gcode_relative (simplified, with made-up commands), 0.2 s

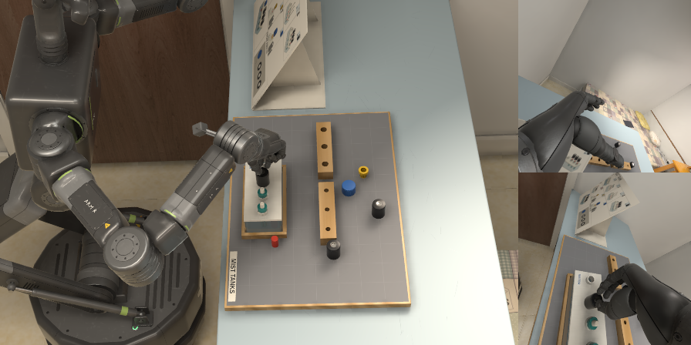R 490 -183 141, 1 0 -100, 50 87 0, 8, tips 15 35 125, 24 57 126, 6 57 126, -10 40 66, -21 39 60. L 573 214 415, 20 -95 -24, -97 -22 5, 96, tips 15 12 123, 21 -106 124, 4 -106 125, -13 -107 122, -28 -104 102. Base. Camera 558 -1422 1637, -4 63 -77, 100 -2 -7

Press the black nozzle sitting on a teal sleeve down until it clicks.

T1 G91 G1 X0.2 Y0.0 Z-5.8 A0.3 B0.3 C0.0 S0.9
T1 M100 (thumb) 0.0 2.7 -1.0
T1 M100 (index) 0.1 -0.7 -1.0
T1 M100 (middle) 0.0 -1.1 -0.9
